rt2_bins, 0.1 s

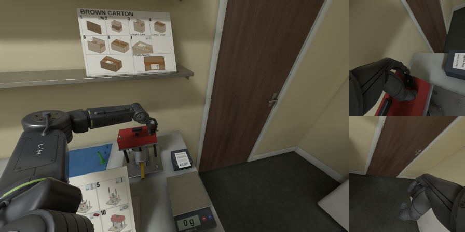R 493 -269 434, 0 0 -100, 100 0 0, 17, tips 14 19 90, 14 60 91, 5 37 63, -9 34 55, -18 33 50. L 563 449 254, -3 0 -100, -99 -16 3, 42, tips 13 -13 104, 20 -67 105, 6 -67 105, -8 -34 54, -18 -33 48. Base. Head 30 31. Camera 131 46 714, 74 43 -52, 50 -87 0

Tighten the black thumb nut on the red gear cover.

0 128 128 128 128 128 128 203 128 128 128 128 128 128 128 128 128 128 128 128 128 128 128 128 128 128 127 128 171 133 128 124 128 128 128 128 128 129 128 128 128 128 128 128 128 128 128 128 128 128
